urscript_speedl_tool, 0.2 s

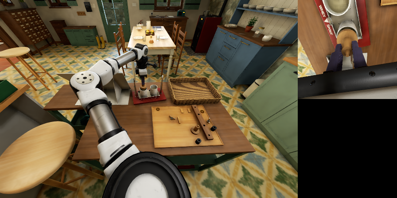R -44 446 591, 0 100 0, 16 0 -99, 21. Base. Camera 608, 0 73 68, 100 0 0

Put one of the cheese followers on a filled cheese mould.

speedl(in_tool([0.001, 0.000, 0.052, 0.00, 0.00, 0.00]), a=5)
rq_move(255)
set_base([0.000, 0.000, 0.00])
